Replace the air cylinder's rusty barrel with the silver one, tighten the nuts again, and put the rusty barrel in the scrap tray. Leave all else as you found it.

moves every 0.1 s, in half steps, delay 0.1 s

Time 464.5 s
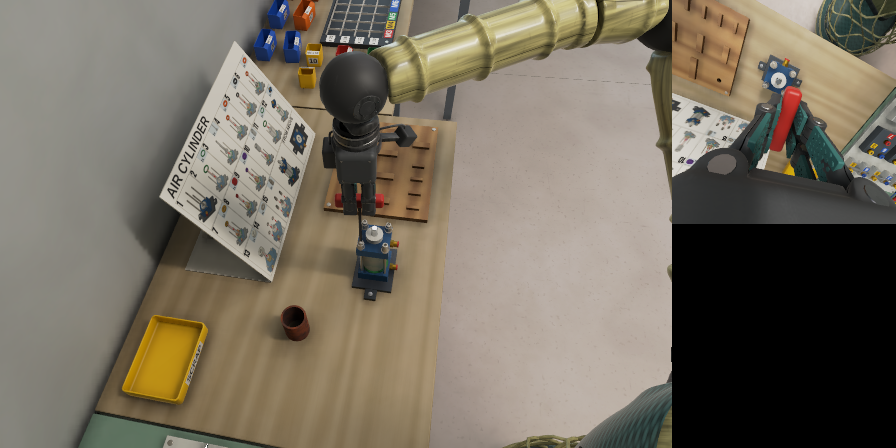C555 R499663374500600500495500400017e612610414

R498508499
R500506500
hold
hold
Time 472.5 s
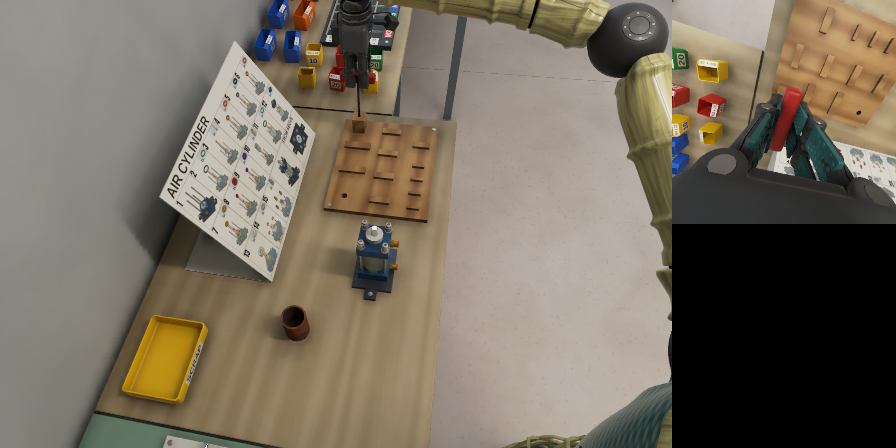C555 R499684476500600500482500402017e610635430

R501526498
R500536500
R498536499
R500530497
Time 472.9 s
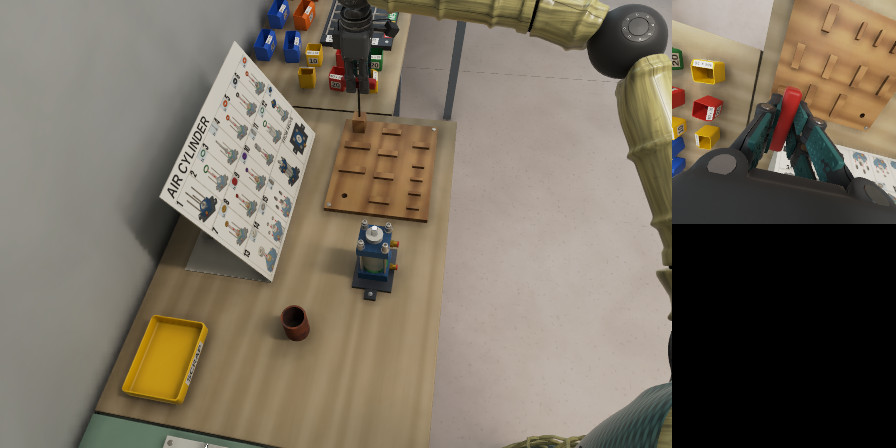C555 R499691476500600500482500402017e611637432

R500518497e505512507
R500506497
hold
hold
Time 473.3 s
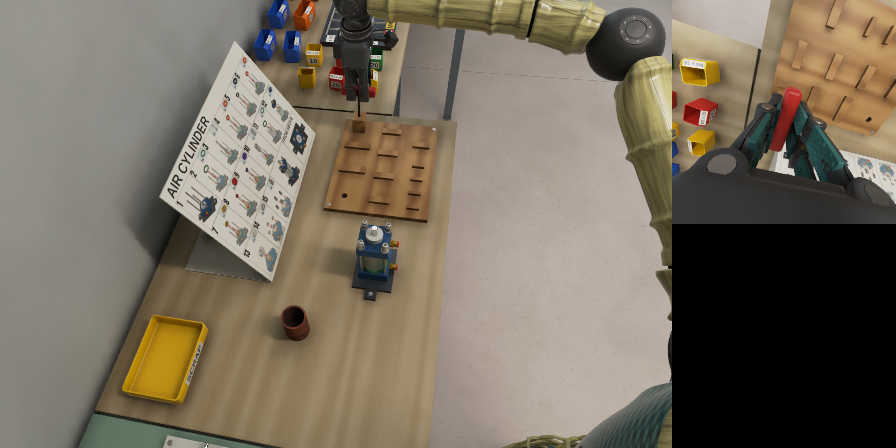C555 R499694476500600500482500402017e611639432

R500500500500500500515
R500500500
hold
hold
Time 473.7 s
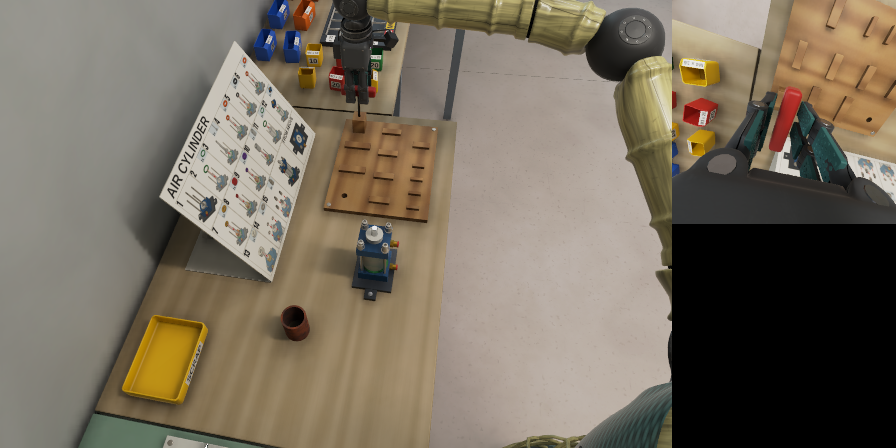C555 R499694476500600500482500402032e611639433

R500496497
R500484497
R501472498
R501466498
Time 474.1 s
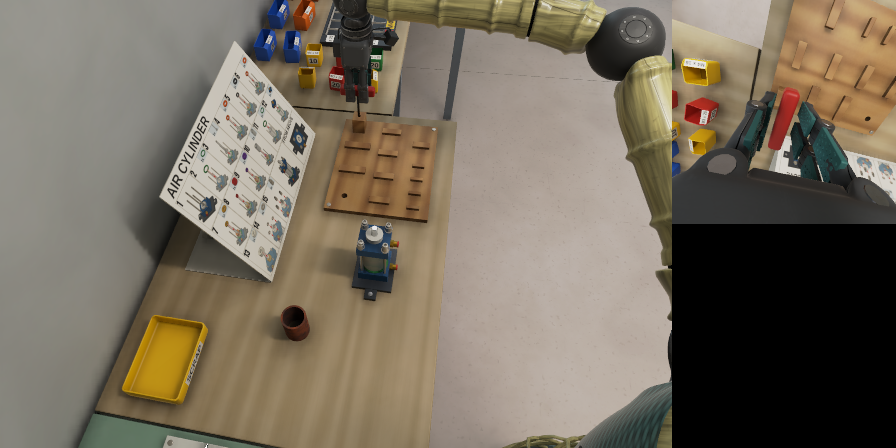C555 R499692476500600500482500402032e611638432

R498468499
R498480499
R498492499
hold
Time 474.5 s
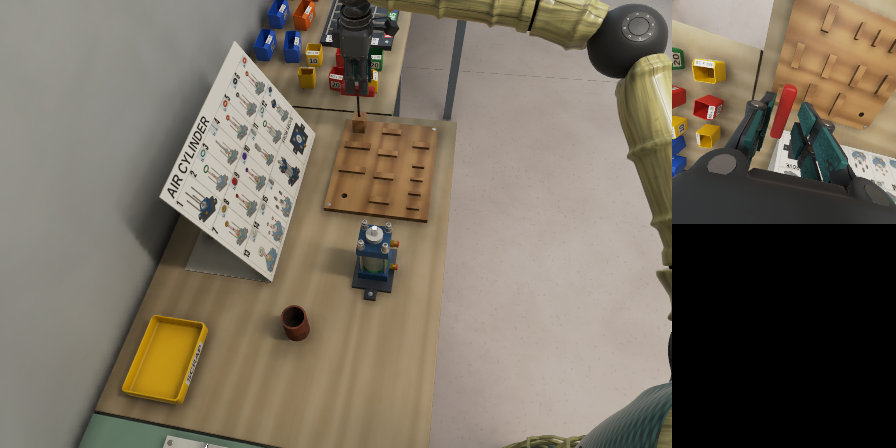C555 R499687476500600500482500402032e611636431

hold
R498482493500500500534
R496468480
R488470450e504486493
R481482421e506484492
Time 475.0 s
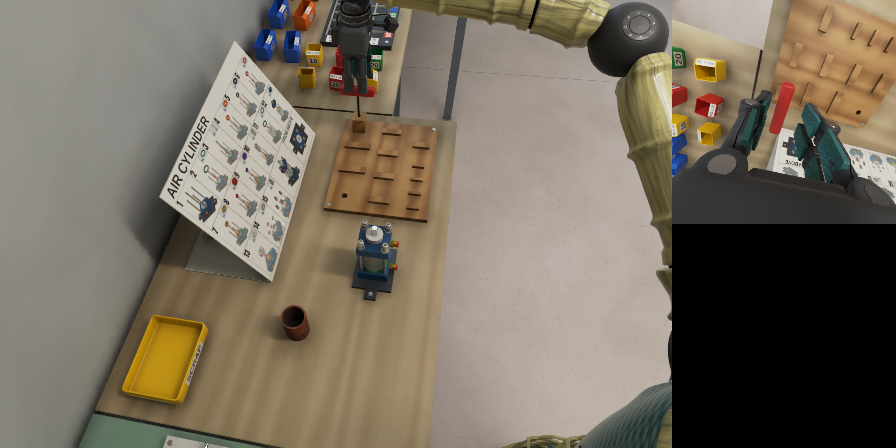C555 R498683474500600500482500402064e611634430

R477492401e503480490
R473496393e499478489
R473498390e495480488
R472498392e489478485
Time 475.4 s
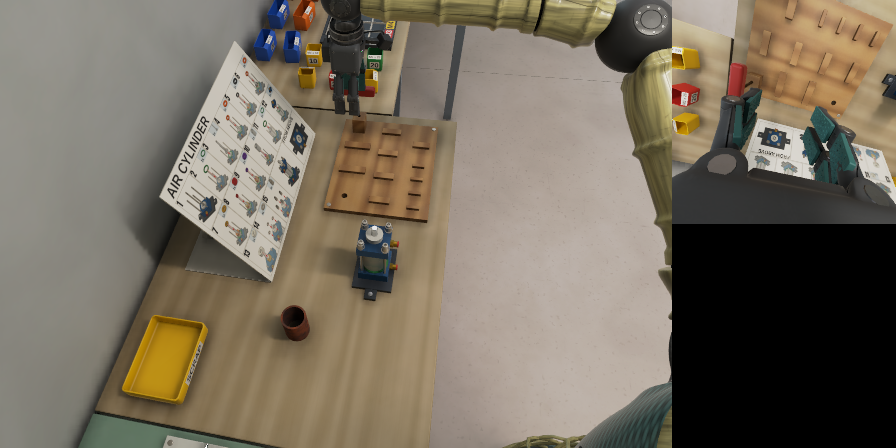C555 R493682453500600501482501402066e611629427

R472498392e485480484
R473498390e482478482
R473500390e477478481
R473498390e473478479
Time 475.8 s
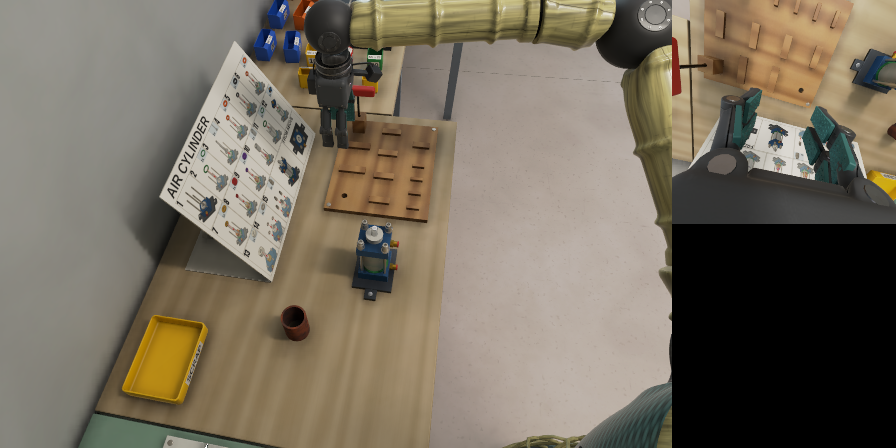C555 R487682429500600501482501402066e607624423

R472498392e471478478
R472498392e467478474
R473500393e465478473
R474500391e462478470
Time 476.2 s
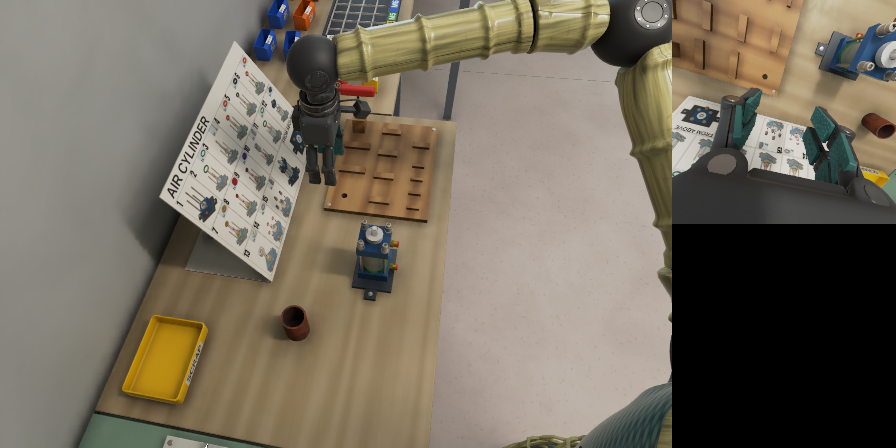C555 R481682406500600501482501402066e600619418

R473498393e459478468
R472498392e458478466
R472498392e456478462
R473500390e454480461
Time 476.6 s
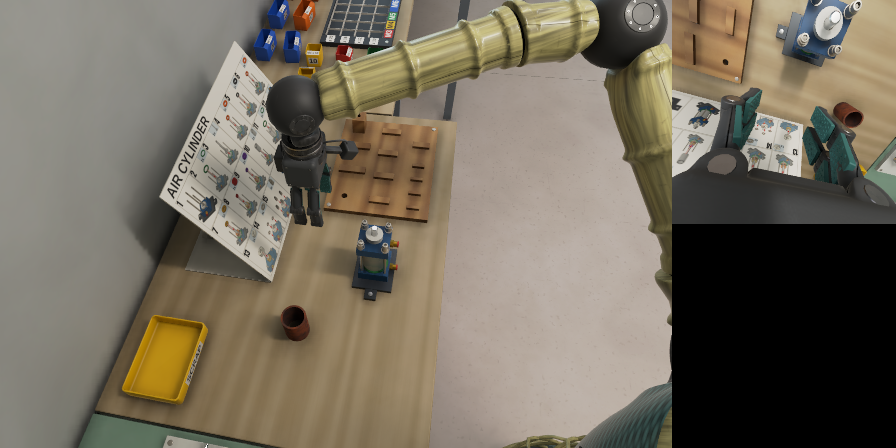C555 R476682383500600501482501402066e591614410

R473500393e454480458
R473502396e451482456
R475514397e450486457
R477532404e449494461
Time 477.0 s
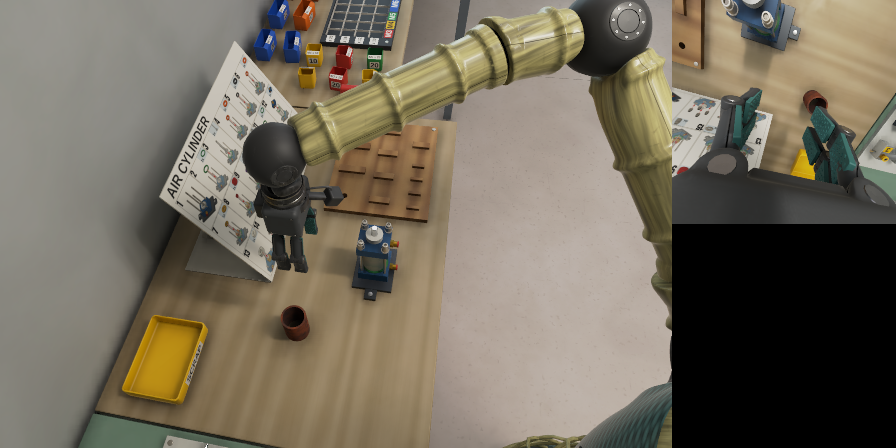C555 R470682360500600500482500402066e581610400

R482558429e455506475
R488576456e464518490
R496568480e477520502
R500548494e486516507
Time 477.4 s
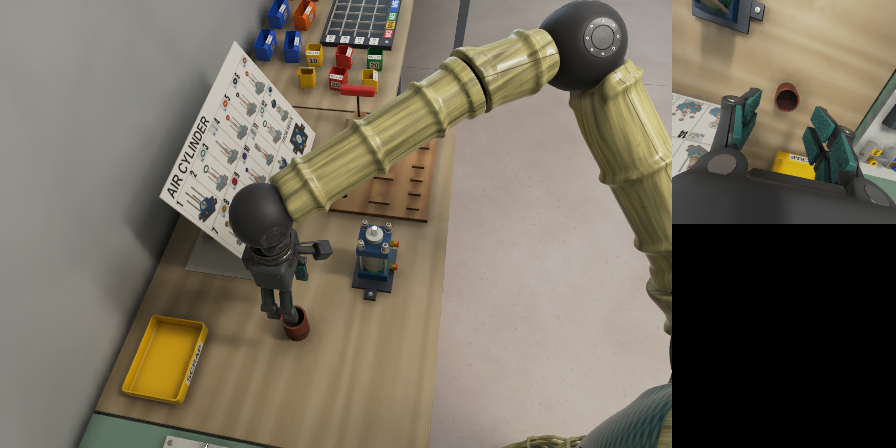C555 R467695346500600500482500402066e572612397

R500522500
R502508501
hold
hold
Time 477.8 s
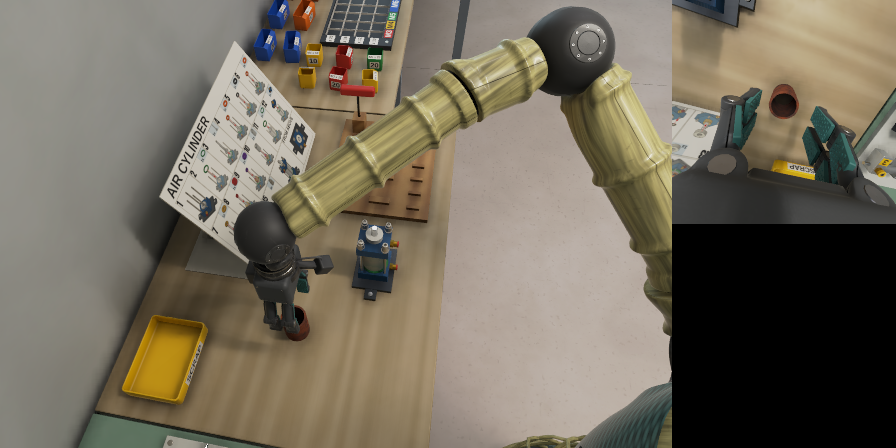C555 R467700346500600500482500402066e572613398

hold
R500514500
R501528498
R501538498
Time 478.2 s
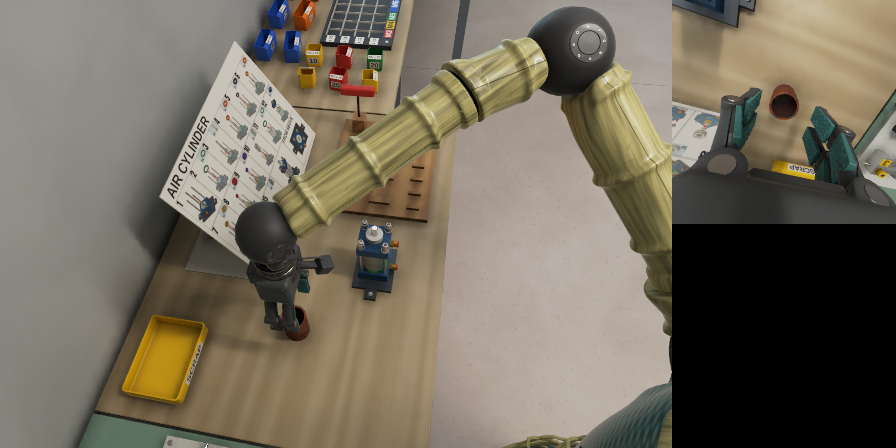C555 R467702346500600500482500402066e571614398

R500538500
R500534500e489516507
R500528500e492516506
R500516500
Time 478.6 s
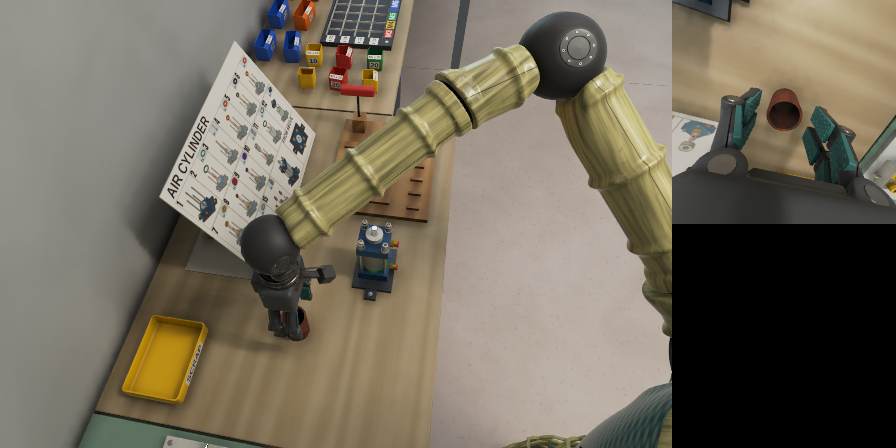C555 R467710346500600500482500402066e569617399

hold
hold
hold
R500500500500500500460
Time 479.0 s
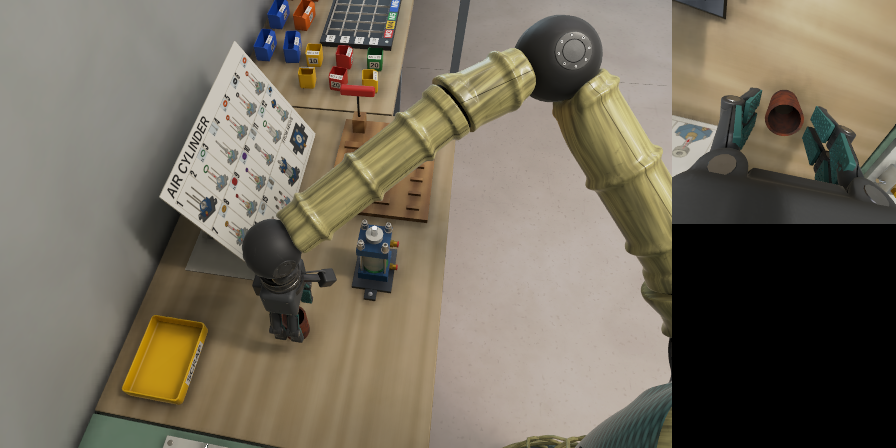C555 R467711346500600500482500402066e569617399

R501500498500500500460
R501500498500500500460
R500500500500500500460
R500500500500500500490
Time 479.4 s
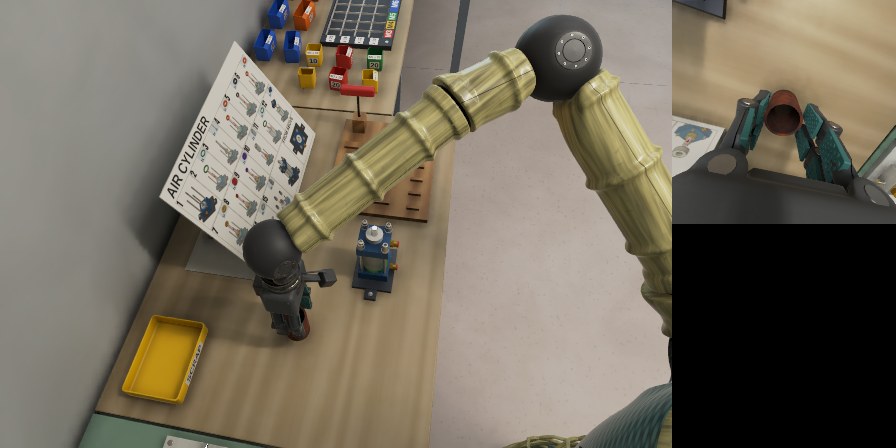C555 R467711346500600500482500402045e569617399

R500500500500500500490
R498500499500500500490
hold
hold
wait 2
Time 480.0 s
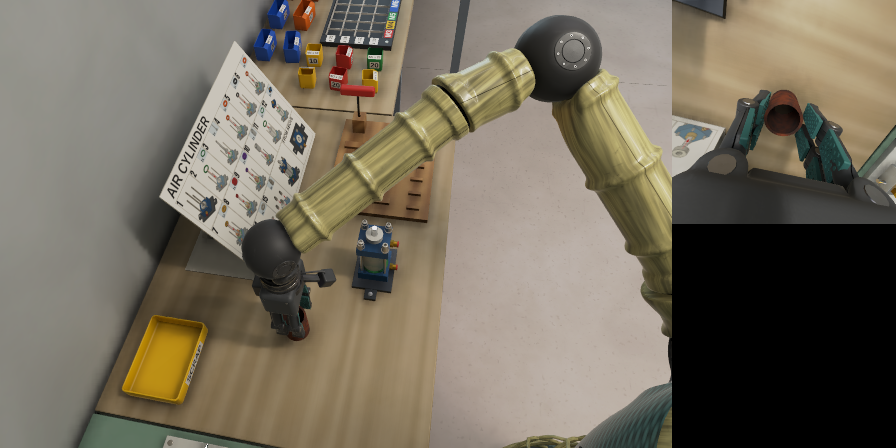C555 R467711346500600500482500402045e569617398

hold
R500480500
R500458500
R501426498e518478494
R501404498e523472491
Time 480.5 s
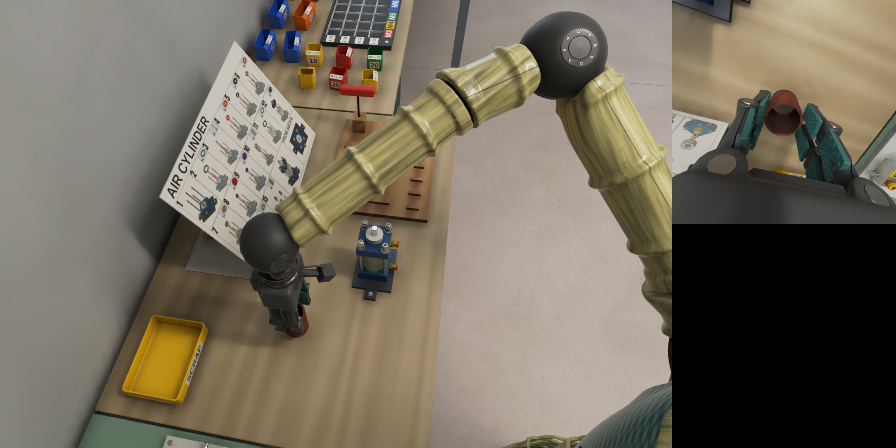C555 R467703346500600500482500402045e571614398

R500390500e523468485
R494390498e517468480
R468410491e488480471
R436440485e454496458
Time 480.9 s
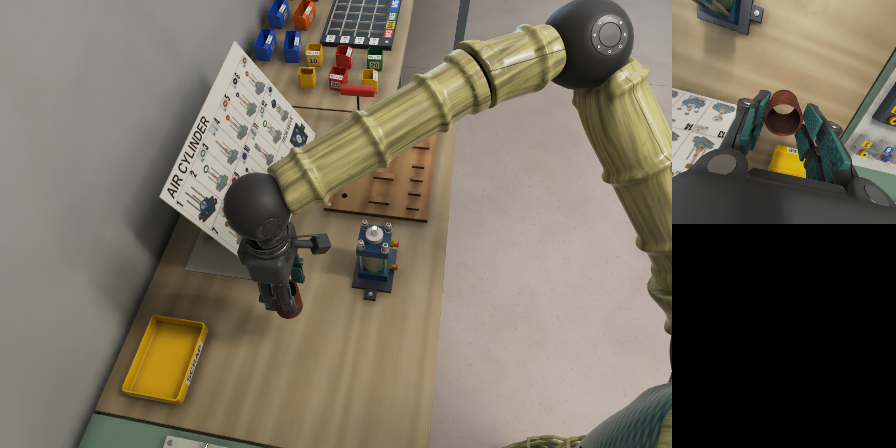C555 R465680345500600500482500402045e574608394

R408476479e425512446
R391494473e409524438
R387502469e404534434
R386502471e405540429
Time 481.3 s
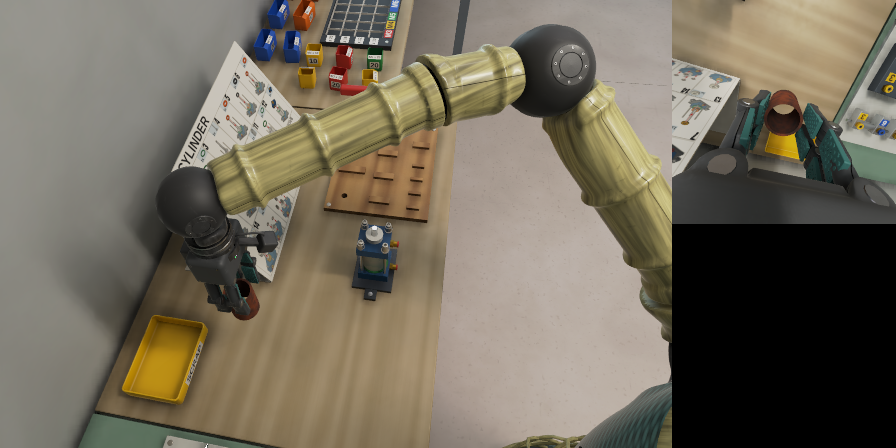C555 R443677340501600499482500402045e556613381

R386504473e403546425
R386504473e404552418
R390504472e408558411
R397504473e413564407
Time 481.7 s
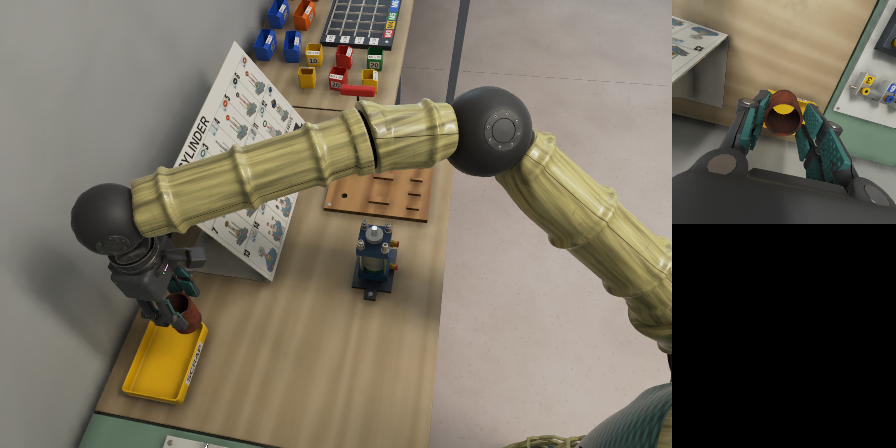C555 R419677335501600499482499402045e536624364

R420504479
R445504487
R473500495
R491500498502500501500
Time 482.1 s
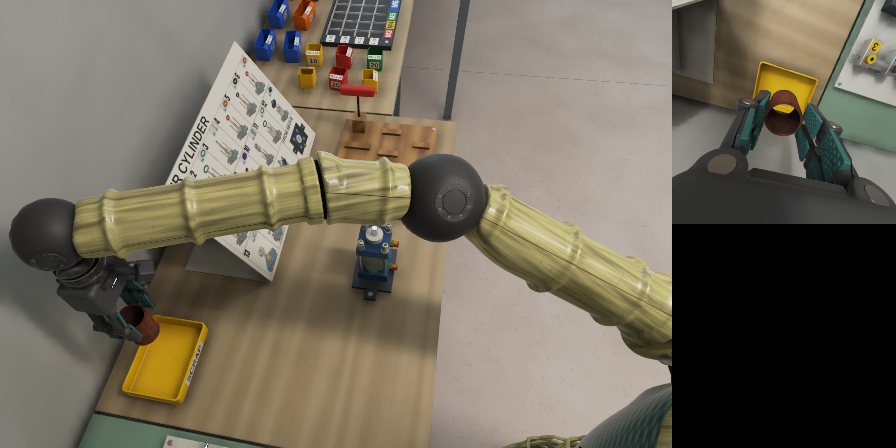C555 R407677331500600499482500402045e525634350

hold
R500500500
hold
hold
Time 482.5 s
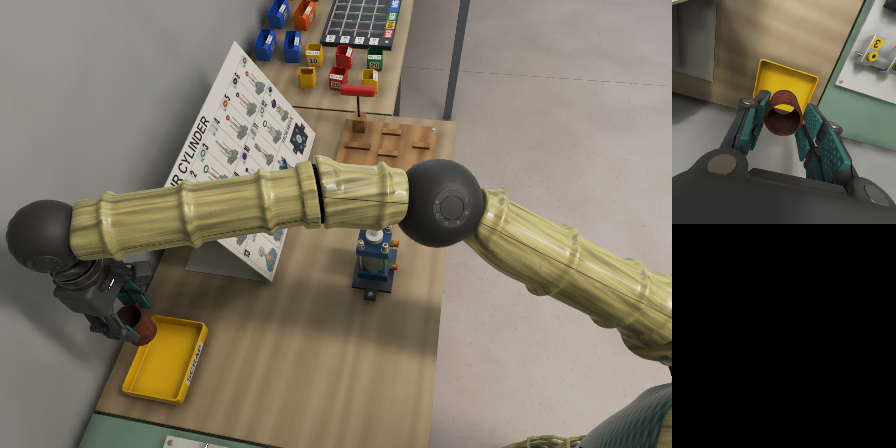C555 R406677331500600500482500402045e525634350

hold
hold
R500518500
R498542499
R497572500
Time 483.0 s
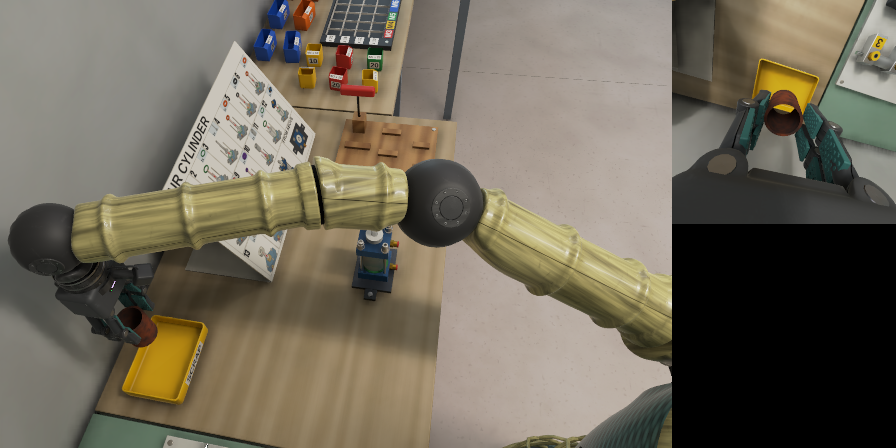C555 R406681331500600500482500402045e525634351

R497590500e497526529
R497596500e494532529
R499588502e495528525
R500572500e496522517
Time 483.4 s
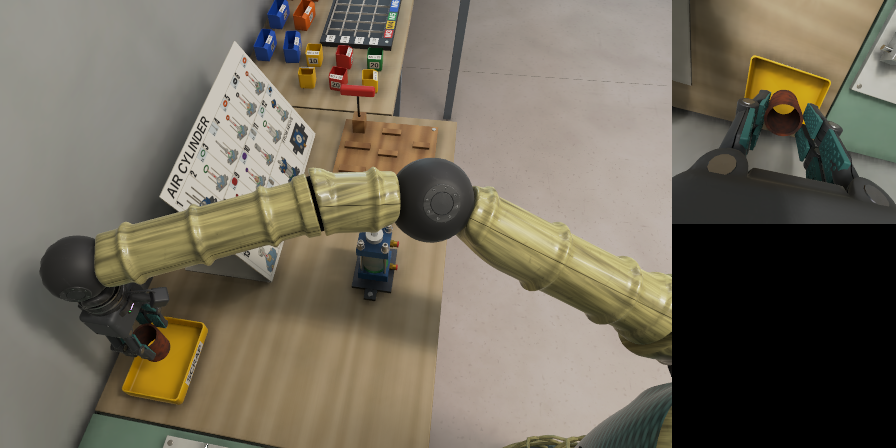C555 R406701331500600500482500402045e523640356

R501556498e497518513
R501538498
R501522498
R501508498
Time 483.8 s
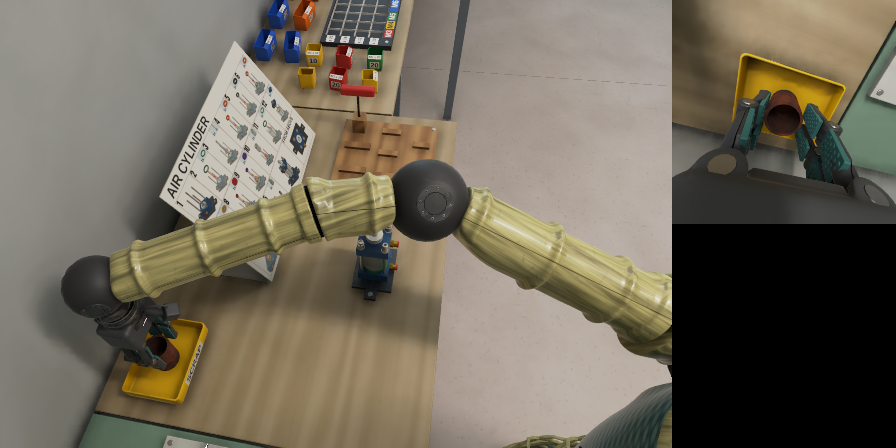C555 R406710331500600500482500402045e523643358

hold
R500502500
hold
R500502500500500500519
hold
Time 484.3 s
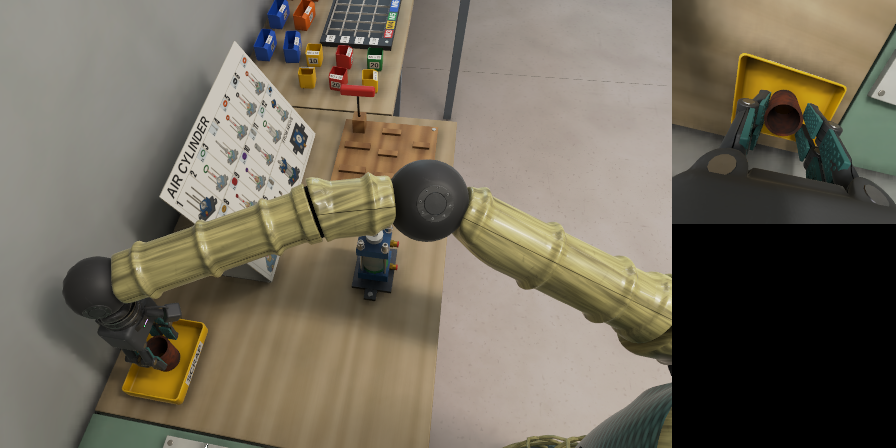C555 R406710331500600500482500402050e523643358

hold
hold
R501496498
R500482500
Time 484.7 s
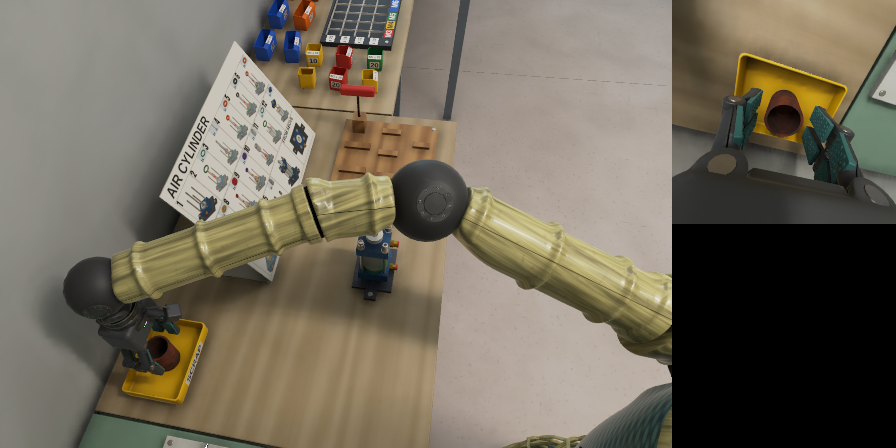C555 R406710331500600500482500402064e523643359

R500466500
R501448498
R501436498
R500416500e503478481
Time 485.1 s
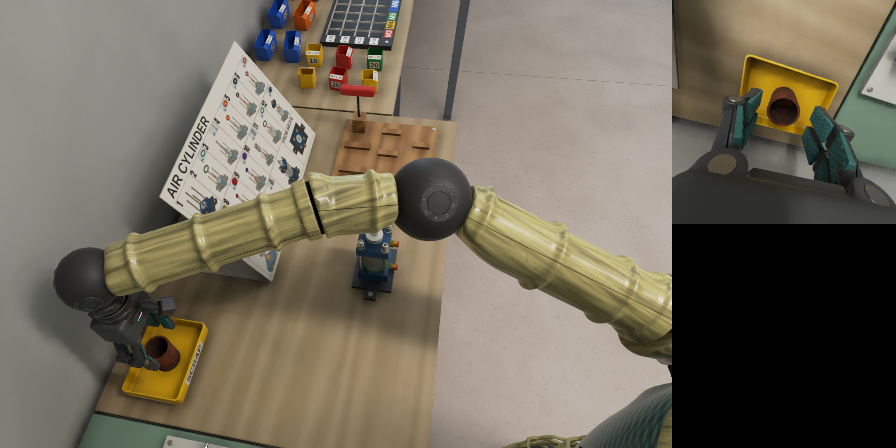C555 R406700331500600500482500402064e524639356

R500400500e501480477
R499392502
R500392500
R500396497
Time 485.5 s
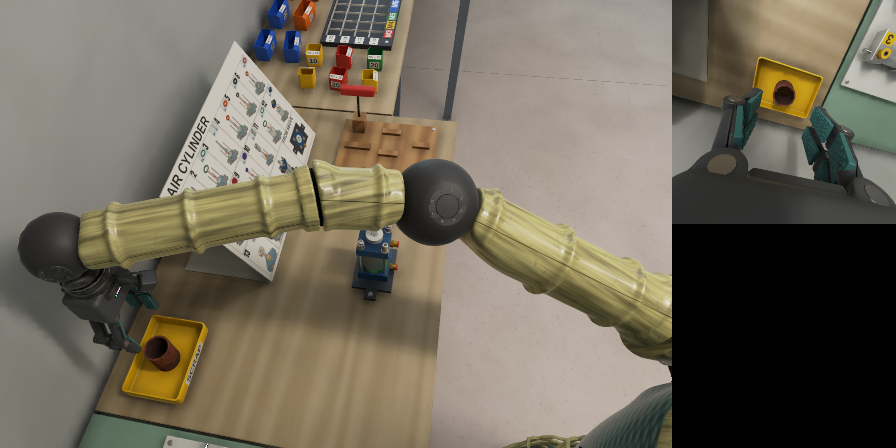C555 R406678331500600500482500402064e524635350

R500404500
R500426500
R500450500
R500476500
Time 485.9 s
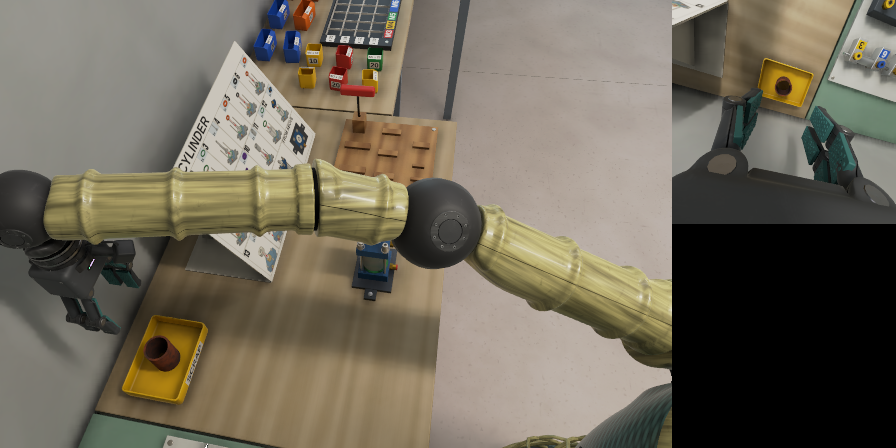C555 R406661331500600500482500402064e522633340

hold
hold
hold
hold
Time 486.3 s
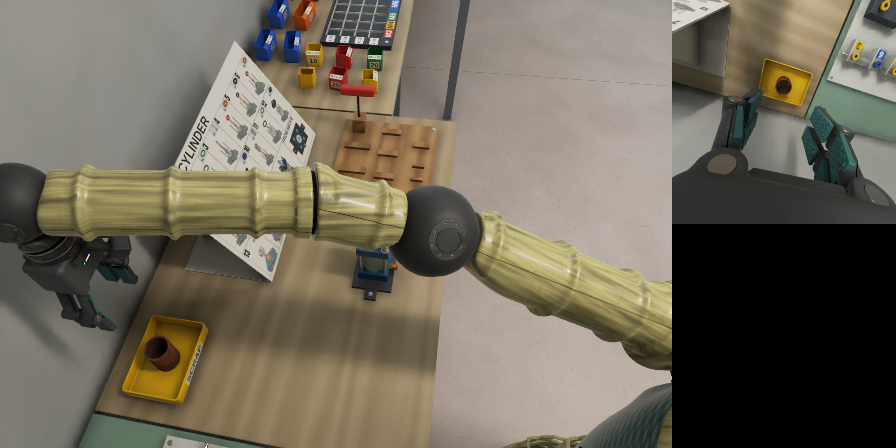C555 R406661331500600500482500402064e522634339

hold
hold
hold
hold
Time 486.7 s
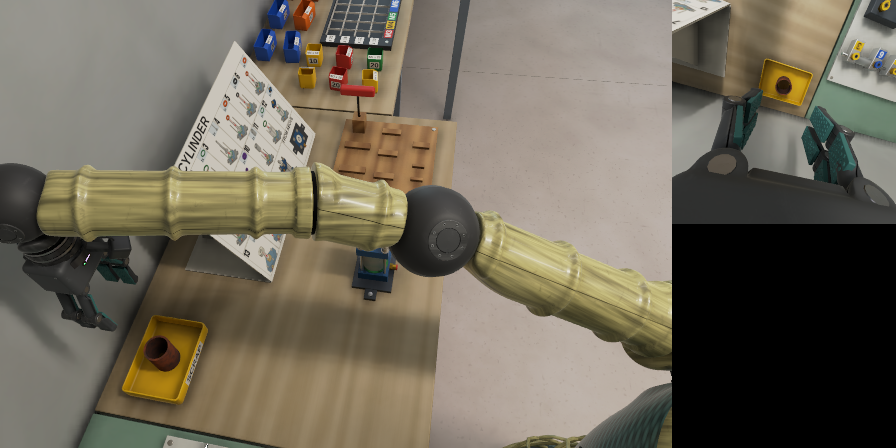C555 R406661331500600500482500402064e522634339

hold
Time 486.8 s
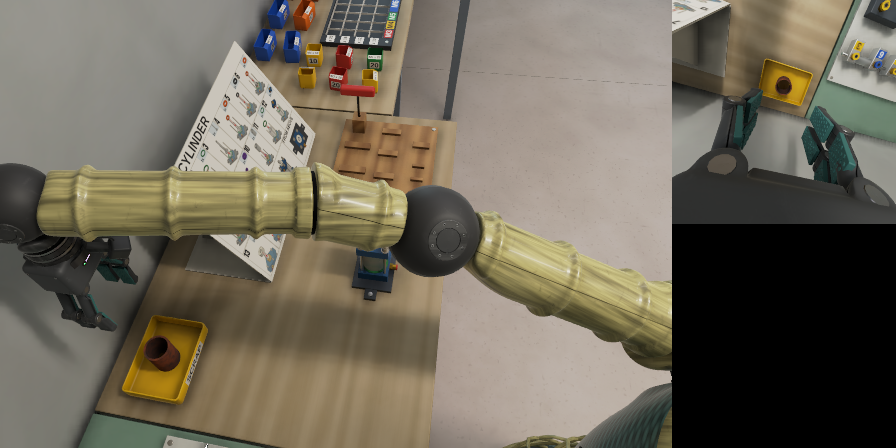C555 R406661331500600500482500402064e522634339

hold
hold
hold
hold
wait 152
done
